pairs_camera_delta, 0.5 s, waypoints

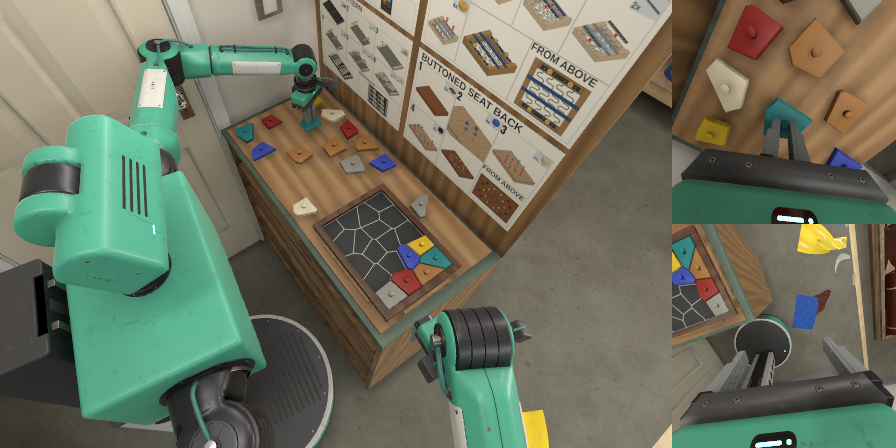R 169 243 627, 2 51 86, 44 77 -47, 110. L -88 -355 1241, 2 51 86, -48 76 -44, 13. Base. Camera 965, -2 -51 -86

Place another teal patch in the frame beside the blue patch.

R: position x=+1 y=+0 z=+0 | L: position x=+77 y=+130 z=-95 rotation rx=-0.5 ry=-12.1 rz=-20.3 grip=-13 | base forward=+0 left=+0 turn_left=+0.0
